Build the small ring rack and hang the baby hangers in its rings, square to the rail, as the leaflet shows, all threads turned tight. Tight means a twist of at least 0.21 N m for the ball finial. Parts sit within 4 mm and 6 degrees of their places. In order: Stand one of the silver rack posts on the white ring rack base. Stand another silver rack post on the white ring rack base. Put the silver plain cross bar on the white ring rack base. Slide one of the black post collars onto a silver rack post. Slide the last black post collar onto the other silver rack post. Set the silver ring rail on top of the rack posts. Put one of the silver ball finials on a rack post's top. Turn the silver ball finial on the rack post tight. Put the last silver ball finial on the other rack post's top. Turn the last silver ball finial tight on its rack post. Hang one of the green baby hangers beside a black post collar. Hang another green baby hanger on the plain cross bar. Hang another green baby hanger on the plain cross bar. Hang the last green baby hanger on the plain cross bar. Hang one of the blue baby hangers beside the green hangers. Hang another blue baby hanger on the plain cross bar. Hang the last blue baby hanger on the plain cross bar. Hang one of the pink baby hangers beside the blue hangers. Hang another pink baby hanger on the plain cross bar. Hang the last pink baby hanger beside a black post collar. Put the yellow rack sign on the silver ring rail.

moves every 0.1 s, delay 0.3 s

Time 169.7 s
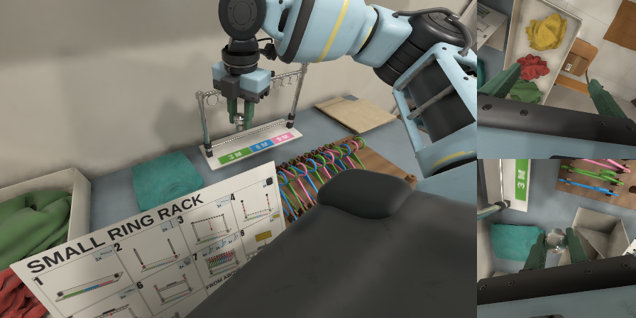C547 R497565344500600499583500444031e569524337 L384522200499600501420500440110e410495133 E463547

R472495546501494500500
R477496542501494501500
R483498536501495501500
R489499528501497500500
R494500519
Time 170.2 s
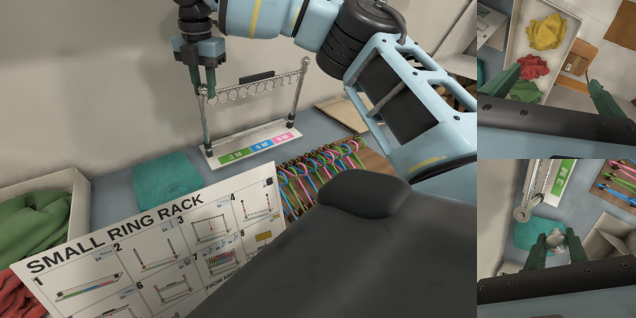C547 R477559367499600498591500458031e543522335 L384522200499600501420500440110e410495132 E463547

R499500509501499500500
hold
hold
hold
hold
